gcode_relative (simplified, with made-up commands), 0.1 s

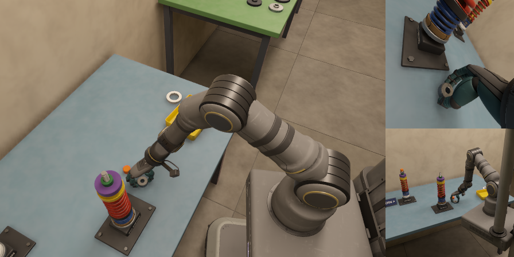R 499 -97 12, 0 0 -100, 92 38 0, 32, tips 12 15 105, 20 60 105, 5 60 105. Base. Camera 320 298 852, 4 -60 -80, -99 -11 4

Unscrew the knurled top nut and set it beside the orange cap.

G91 G1 X0.0 Y0.1 Z7.0 A0.0 B0.0 C0.0 S66.5
M100 (thumb) 0.5 -7.9 -1.0
M100 (index) -0.5 8.5 -1.0
M100 (middle) 0.0 8.5 -1.0
